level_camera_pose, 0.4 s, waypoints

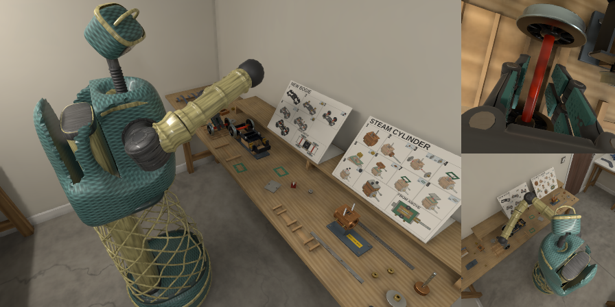R -104 822 1413, 31 94 16, 49 -1 -87, 34. Base. Camera 883, -2 60 80, 100 4 0
R474705603531594516549499413034 B500500500

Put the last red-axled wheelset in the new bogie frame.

R474708603531594516549499413034
